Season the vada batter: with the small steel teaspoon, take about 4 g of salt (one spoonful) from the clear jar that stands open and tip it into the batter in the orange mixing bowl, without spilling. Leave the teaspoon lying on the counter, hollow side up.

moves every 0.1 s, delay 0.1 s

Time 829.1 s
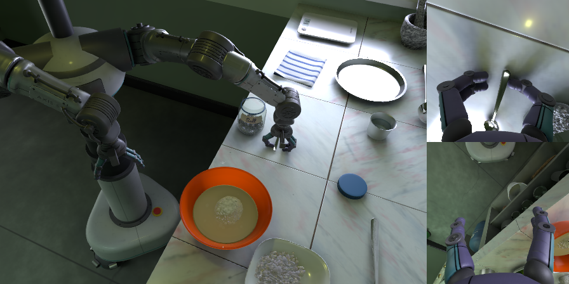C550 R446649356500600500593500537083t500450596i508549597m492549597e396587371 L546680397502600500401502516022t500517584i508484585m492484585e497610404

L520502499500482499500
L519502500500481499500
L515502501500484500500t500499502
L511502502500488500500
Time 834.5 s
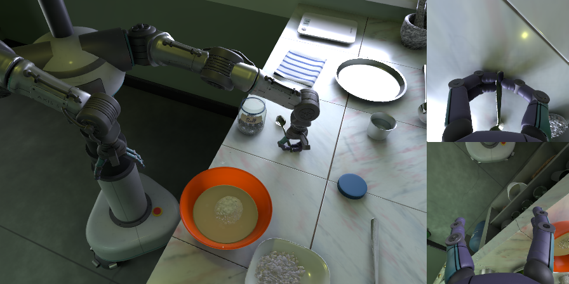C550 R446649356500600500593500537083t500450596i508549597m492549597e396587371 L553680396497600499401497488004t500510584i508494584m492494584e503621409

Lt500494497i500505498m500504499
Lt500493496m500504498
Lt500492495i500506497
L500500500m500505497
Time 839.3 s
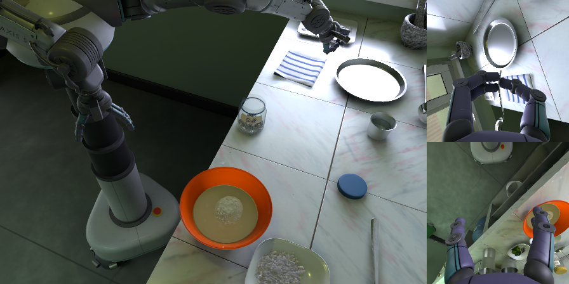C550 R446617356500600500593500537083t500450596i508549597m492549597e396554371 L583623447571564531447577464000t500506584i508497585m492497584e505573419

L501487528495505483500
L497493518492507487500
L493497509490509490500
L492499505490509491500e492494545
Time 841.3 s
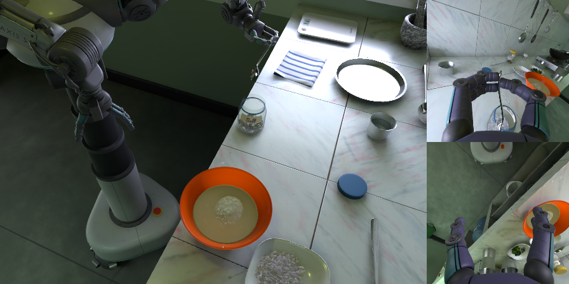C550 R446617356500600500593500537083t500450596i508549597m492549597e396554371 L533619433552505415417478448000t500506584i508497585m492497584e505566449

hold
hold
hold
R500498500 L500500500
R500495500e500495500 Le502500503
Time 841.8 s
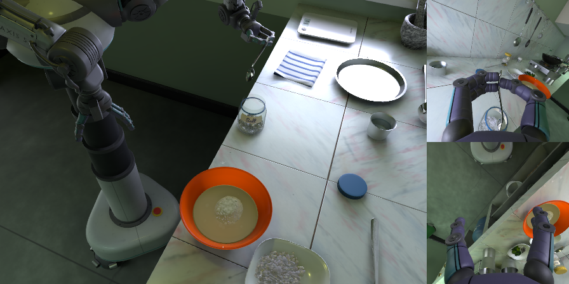C550 R446617356500600500593500537083t500450596i508549597m492549597e396554371 L532619433551504414417476450000t500506584i508497585m492497584e505566449

R500490500e500490500 Le504499505
R500487500e500486500 Le505499507
R500484500e500484500 L500501500e505499507
R499483500e500483500 Le505499507
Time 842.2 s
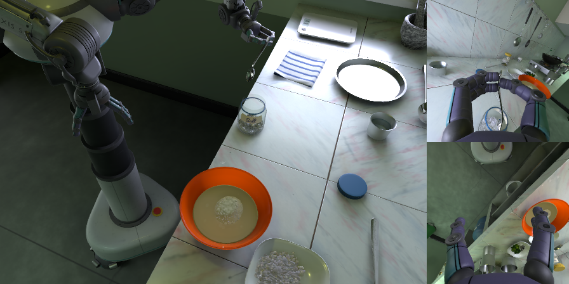C550 R446611356500600500593500537083t500450596i508549597m492549597e396549371 L532619433551503414417476450000t500506584i508497585m492497584e506565452

R499484500e500483500 L500500500e504498507
R500486500e500486500 Le503498506
R500490500e500490500 L499499500e502499504
R500494500e500495500 Li500509494m500507497
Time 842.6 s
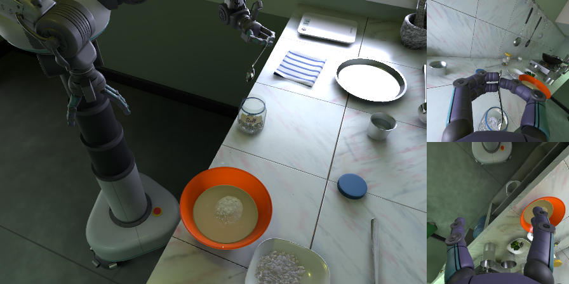C550 R446605356500600500593500537083t500450596i508549597m492549597e396543371 L532619433551504414417476450000t500506584i508497585m492497584e508564454

L500499500
hold
hold
L500499500499500500500
L500499498499497499500
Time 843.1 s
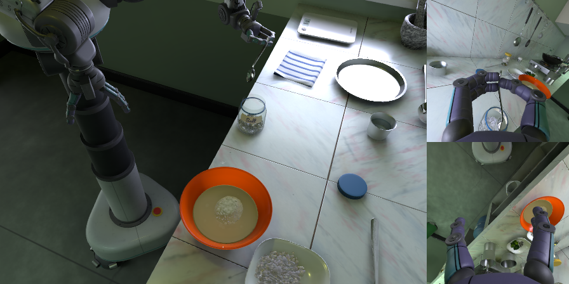C550 R446605356500600500593500537083t500450596i508549597m492549597e396542371 L532619433551504414417476450000t500507584i508497585m492497585e508564454

L500500496500493499500
L500500493500489498500e501500495
L500501491500485496500e502501495
L500501489500483496500e502503495
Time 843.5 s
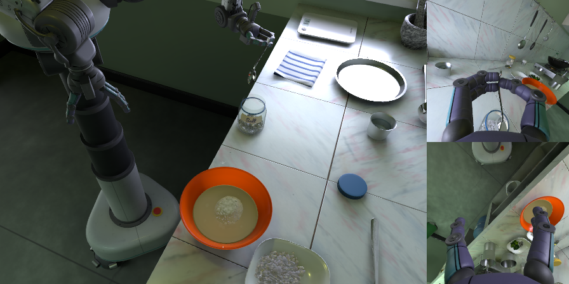C550 R446605356500600500593500537083t500450596i508549597m492549597e396542371 L533619431561501421423478440000t500506584i508497585m492497585e508564453

L499501489499483496500e502504497
L498503490500484497500
L498506490501485497500
L499514493502488496500e504520504
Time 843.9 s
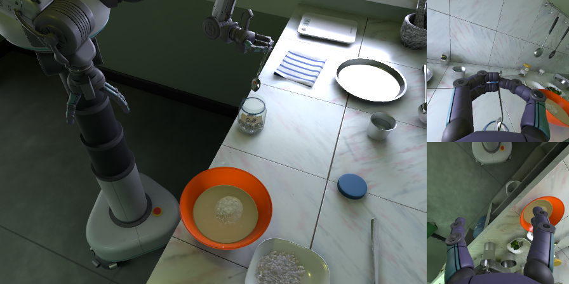C550 R446605356500600500593500537083t500450596i508549597m492549597e396542371 L533620426579498439439482423000t500507584i508497585m492497585e509567453

L499523497503492496500e503531509
L498528499503495497500
L498530500504496497500
L498532500504496497500
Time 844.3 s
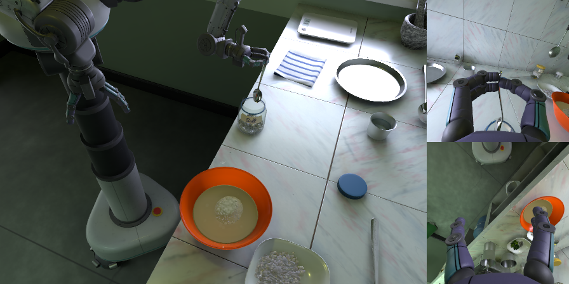C550 R446605356500600500593500537083t500450596i508549597m492549597e396542371 L532628425585496448447487416000t500507584i508497585m492497585e509577457

L498531500504496497500
L498524500504497497500
L499517500
L500513500501499499500
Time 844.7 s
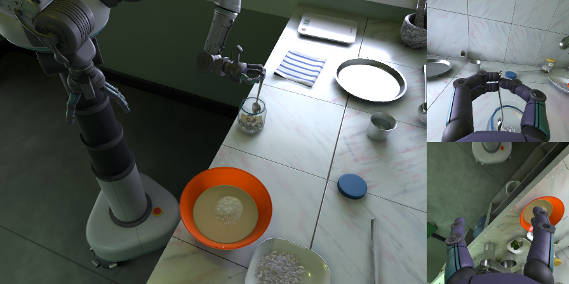C550 R446605356500600500593500537083t500450596i508549597m492549597e396542371 L532642425588494452452495412000t500507584i508497585m492497585e506594464

L500511500
L499510500
L499509500499500501500e494510506
L500506501495500504500e494507507
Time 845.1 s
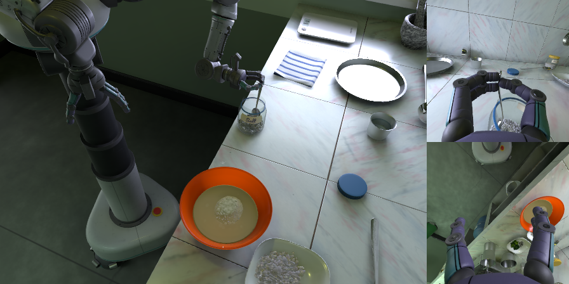C550 R446605356500600500593500537083t500450596i508549597m492549597e396542371 L532647425588494453453496412000t500507584i508497585m492497585e503599466

L501504502491500506500
L501503501489500508500
L501503501489500508500
L500504501489500508500
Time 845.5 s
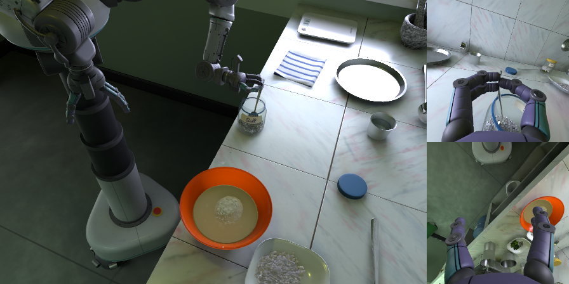C550 R446605356500600500593500537083t500450596i508549597m492549597e396542371 L532649425589496454454480413000t500507584i508497585m492497585e502600467

L500505501489500508500
L500505500489500508500
L500506500489500507500
L500504500492500505500m500507495
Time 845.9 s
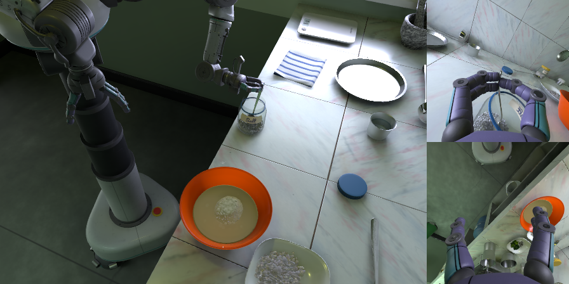C550 R446605356500600500593500537083t500450596i508549597m492549597e396542371 L532651426589499454458461418000t500506584i508497585m492497585e501601468

L500502500495500503500
L500502500496500503500
L500502500497500503500
L500501501497500502500
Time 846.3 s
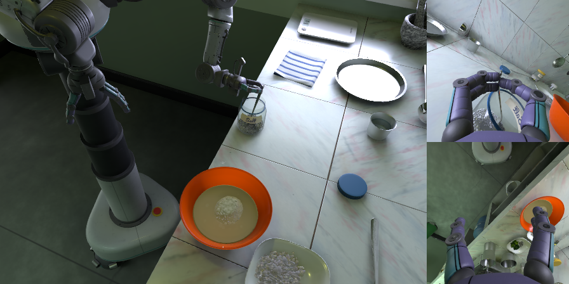C550 R446605356500600500593500537083t500450596i508549597m492549597e396542371 L532652426589500454460452422000t500507584i508497585m492497585e501602468

L500500501497500502500
L500501501496500502500
L500501501496500503500
L501499502496500503500
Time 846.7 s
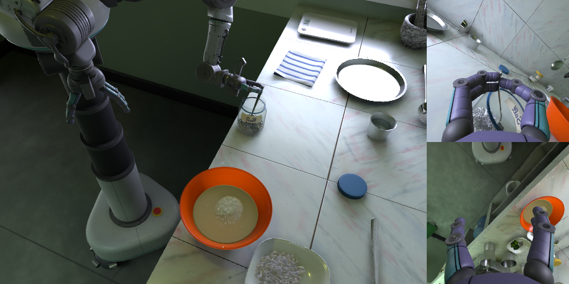C550 R446605356500600500593500537083t500450596i508549597m492549597e396542371 L532653426589501454462447424000t500507584i508497585m492497585e501602468

L502498503496500503500
L503498504495500503500
L503498504495500503500
L503496505494500504500
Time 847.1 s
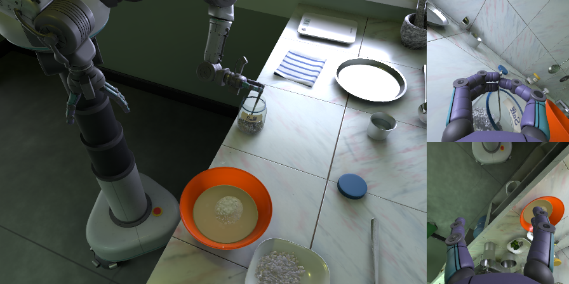C550 R446605356500600500593500537083t500450596i508549597m492549597e396542371 L533652427589502454464440428000t500507584i508497585m492497585e502600468

L504494506492500506500
L505495507491500507500
L504497507490500507500
L504498506490500506500
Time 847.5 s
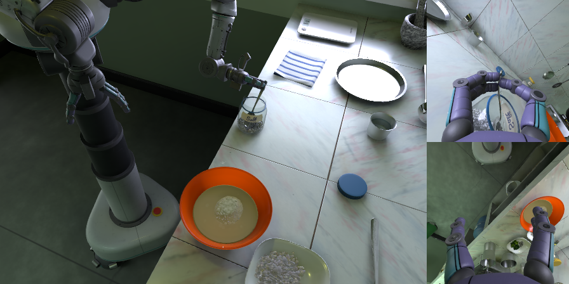C550 R446605356500600500593500537083t500450596i508549597m492549597e396542371 L535651430588504454470429436000t500506584i508497585m492497585e504596467

L504498506491500506500
L505499507490500507500
L505499508489500508500
L507497511488500509500
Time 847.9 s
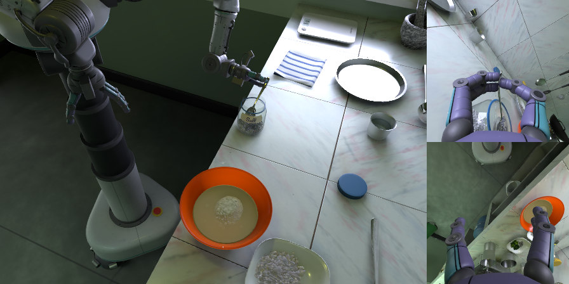C550 R446605356500600500593500537083t500450596i508549597m492549597e396542371 L537650433588506453478418447000t500506584i508497585m492497585e505593466

L509496513487500509500
L507497510488500508500
L504498507489500507500
L503499505490500507500
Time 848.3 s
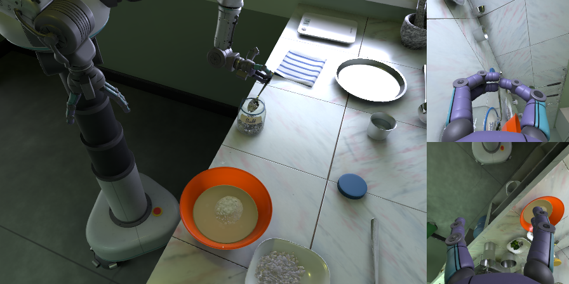C550 R446605356500600500593500537083t500450596i508549597m492549597e396542371 L540649437587509451489408463000t500506584i508497585m492497585e506590464

L503499504491500507500
L502500503490500507500
L502501503488500508500
L501501502488500508500
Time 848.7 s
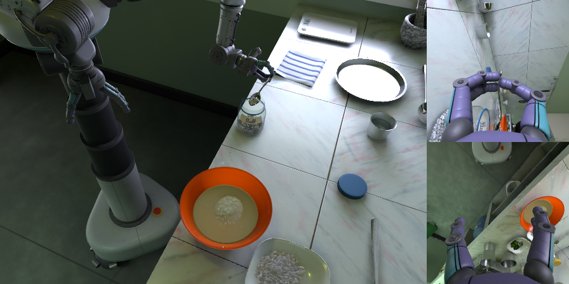C550 R446605356500600500593500537083t500450596i508549597m492549597e396542371 L541649439586511450497403475000t500506584i508497585m492497585e507589464

L501501501489500508500
L500502500491500507500
L499502500493500505500
L497504498494500505500t500489491i500509493m500508494e497504509
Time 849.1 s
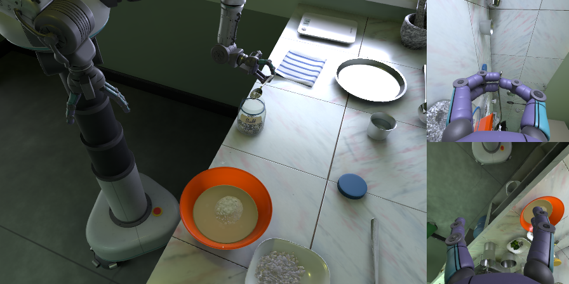C550 R446605356500600500593500537083t500450596i508549597m492549597e396542371 L542650439585512448509401491000t500506584i508497585m492497585e506589464

L498502499494500504500e492503517
L502497503e493500515
L503496502498500500500
hold
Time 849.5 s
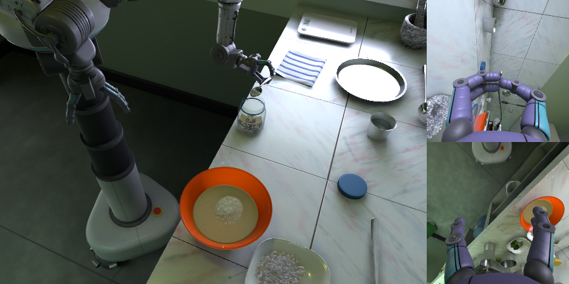C550 R446605356500600500593500537083t500450596i508549597m492549597e396542371 L542650440584513447514401499000t500507584i508497585m492497584e504590469

hold
hold
hold
hold
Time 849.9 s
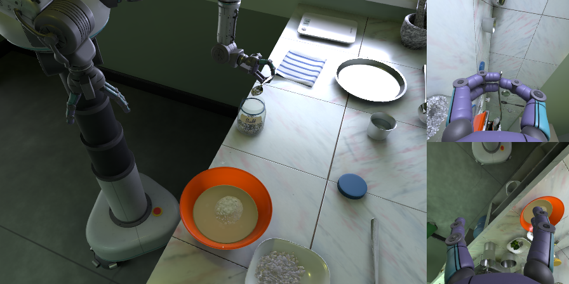C550 R446605356500600500593500537083t500450596i508549597m492549597e396542371 L542650439584512447514401500000t500507584i508497585m492497584e504590469

hold
hold
L500496500e502497498
L499493499e502493499
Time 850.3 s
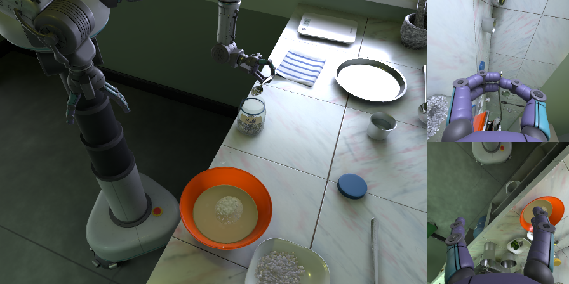C550 R446605356500600500593500537083t500450596i508549597m492549597e396542371 L542650439584512447514401500000t500507584i508497585m492497584e504589469

L498490497e498490507
L497485494
L496482487500501500500
L495483478499502501500
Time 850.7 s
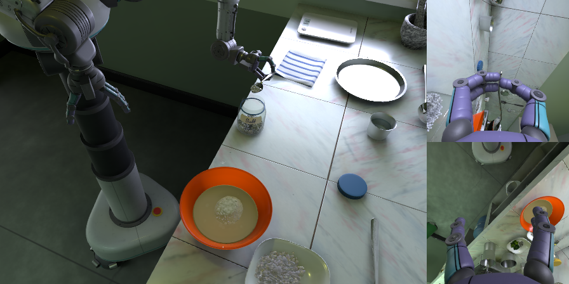C550 R446605356500600500593500537083t500450596i508549597m492549597e396542371 L541645437584513447514401499000t500507584i508497585m492497584e501585474

L492488467498503501500
R500500500 L489493459498503502500
L488496453497503502500
L487498451497504502500
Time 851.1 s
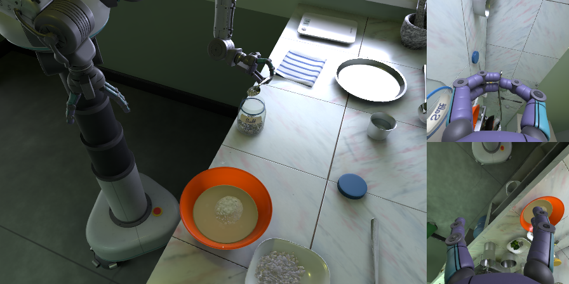C550 R446605356500600500593500537083t500450596i508549597m492549597e396542371 L537640422581513444517401501000t500507584i508497585m492497584e504586470

L487499451498505502500
L488500452499505501500
L489502451499506500500e512505455
L490504450500507500500
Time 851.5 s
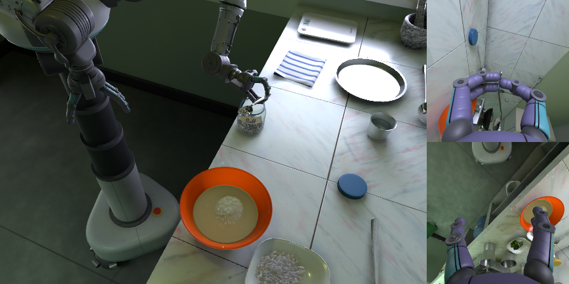C550 R446605356500600500593500537083t500450596i508549597m492549597e396542371 L532640401577513437519402503000t500507584i508497585m492497584e510588452

L490506450501507500500
L490505450501507499500
L491505451501508498500
L491506454502507497500
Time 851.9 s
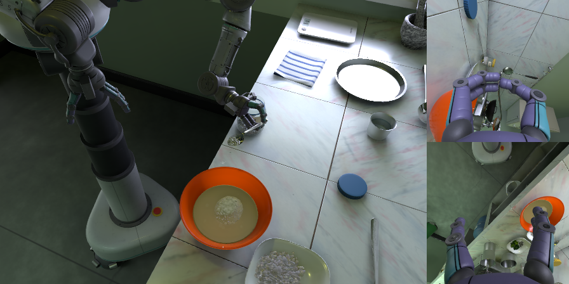C550 R446605356500600500593500537083t500450596i508549597m492549597e396542371 L527643379570513430518402500000t500506584i508497585m492497584e511590434

L491506457504506496500
L492505460505505495500
L493504466506504492500
L493503472507503490500
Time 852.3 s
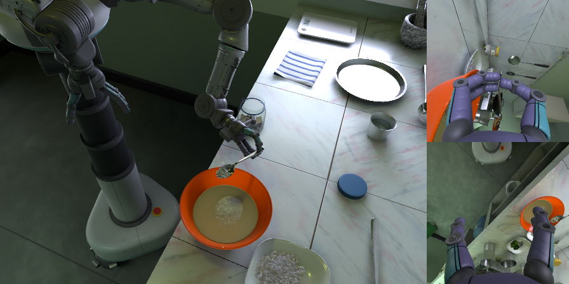C550 R446605356500600500593500537083t500450596i508549597m492549597e396542371 L524645361564512425510401493000t500506584i508497585m492497584e507593420

L494502480508502489500
L496502487509501489500
L498501493508500490500
L498500497506500491500
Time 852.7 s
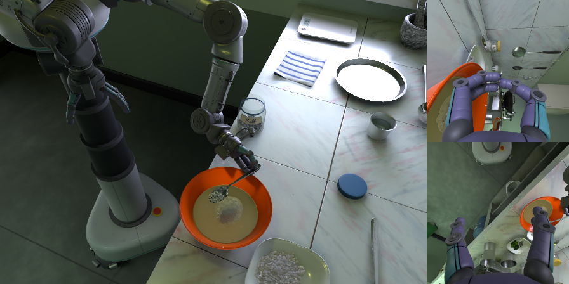C550 R446605356500600500593500537083t500450596i508549597m492549597e396542371 L522646353564511424494402480000t500507584i508497585m492497584e504595413

L499500499505500493500
L499500500503500496500
hold
hold
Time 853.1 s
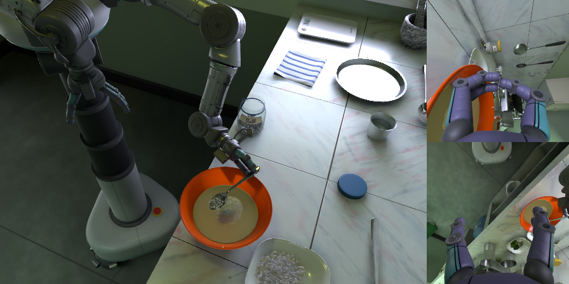C550 R446605356500600500593500537083t500450596i508549597m492549597e396542371 L521646352565510425485404475000t500507584i508497585m492497584e503595412

L500500501500500500500
hold
hold
hold
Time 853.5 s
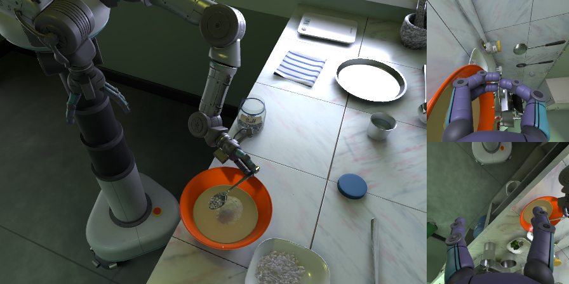C550 R446605356500600500593500537083t500450596i508549597m492549597e396542371 L521647353565510425485404475000t500507584i508497585m492497584e503595412

hold
hold
hold
L499500499502500498500
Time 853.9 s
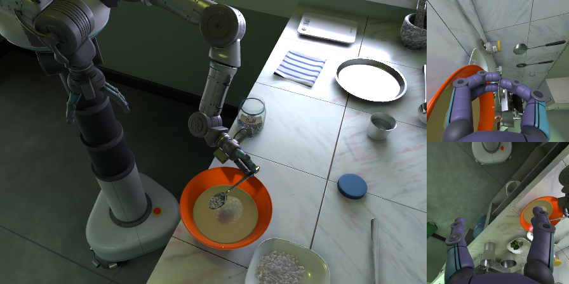C550 R446605356500600500593500537083t500450596i508549597m492549597e396542371 L521647353565510425485404475000t500506584i508497585m492497584e503595412

L498500499504500495500
L497499498507500491500
L496498497509500487500
L494497496510500486500
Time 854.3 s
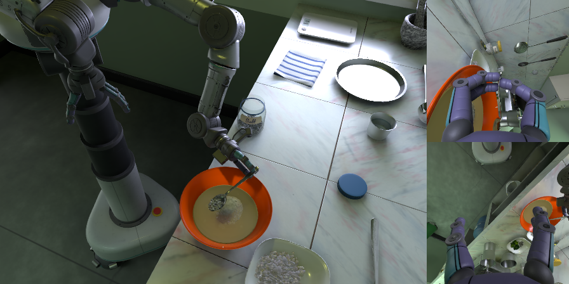C550 R446605356500600500593500537083t500450596i508549597m492549597e396542371 L520646352566509426476409467000t500506584i508497585m492497584e502595410

L493496495511500485500
L492494493512500485500
L491492491514501485500
L491489487517503485500
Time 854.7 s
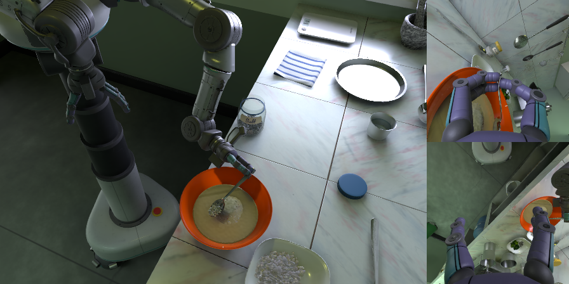C550 R446605356500600500593500537083t500450596i508549597m492549597e396542371 L517644349568507427457423453000t500506584i508497585m492497584e499593405

L491486484519503486500
L490484481521504487500
L489485479522504487500
L489487478522504487500
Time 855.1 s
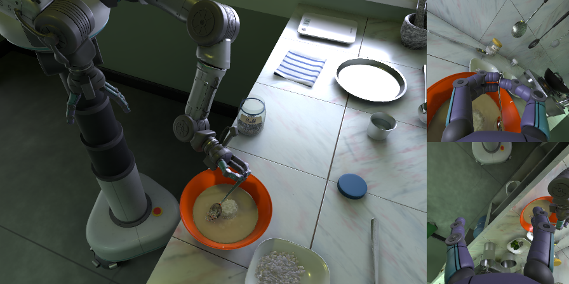C550 R446605356500600500593500537083t500450596i508549597m492549597e396542371 L513639342566515426441450437000t500506584i508497585m492497584e496585400

L489490478522504487500
L488493478521504487500
L488495478520504488500
L490497483515503491500
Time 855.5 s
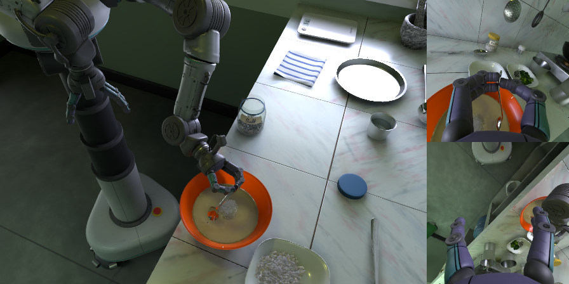C550 R446605356500600500593500537083t500450596i508549597m492549597e396542371 L509636334566524428431480430000t500506584i508497585m492497584e491580395

L493498490510502495500
L497499496505501498500
hold
L499500500
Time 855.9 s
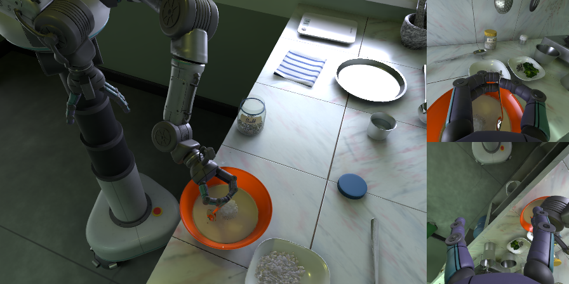C550 R446605356500600500593500537083t500450596i508549597m492549597e396542371 L506635328566529431428499431000t500506584i508497585m492497584e486578391

hold
L500499500
L504495502499498502500
L508489506498494505500
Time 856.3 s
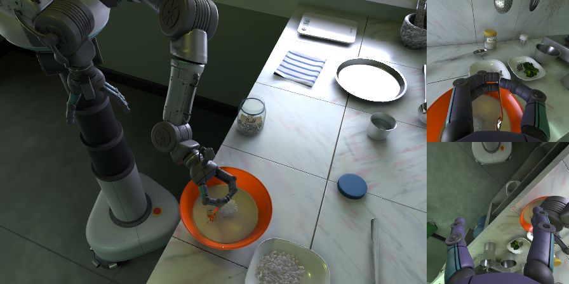C550 R446605356500600500593500537083t500450596i508549597m492549597e396542371 L506635328566529431428498431000t500506584i508497585m492497584e487578392

L515481511497489510500
L521476516495485514500
L526479522494481517500
L530487528494479519500
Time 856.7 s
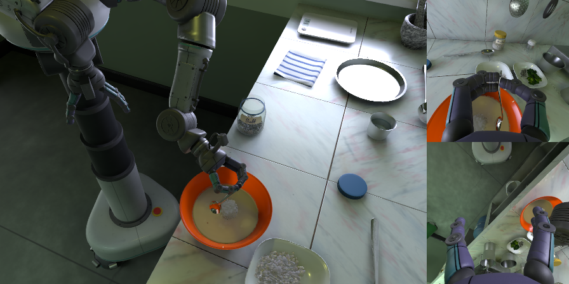C550 R446605356500600500593500537083t500450596i508549597m492549597e396542371 L514627334572537441443483419000t500506584i508497584m492497584e493570398

L533498534493478521500
L535507539492476522500
L534513542492475522500
L532517543492475523500
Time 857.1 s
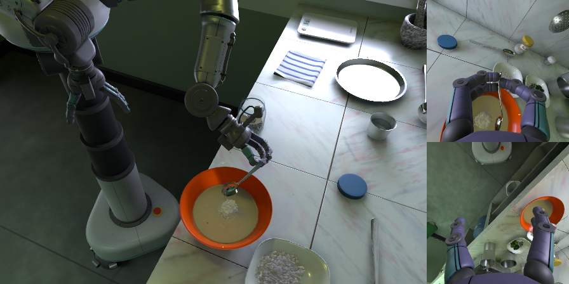C550 R446605356500600500593500537083t500450596i508549597m492549597e396542371 L528627349574555462482462409000t500506584i508497584m492497584e502569410

L528519543492475523500
L525522543493475522500
L523527544493476522500
L522532545492476523500
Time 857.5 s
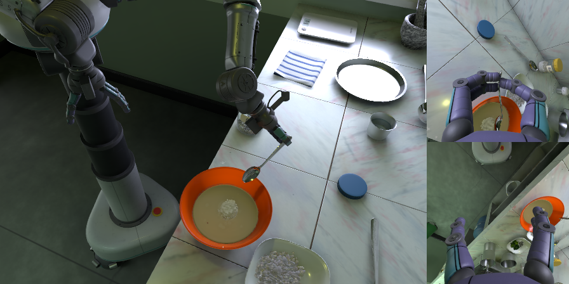C550 R446605356500600500593500537083t500450596i508549597m492549597e396542371 L540637368562576480530454417000t500506584i508497584m492497584e509573424

L520535545492476522500
L517537542493477521500
L513539534494480518500
L509540525496485514500
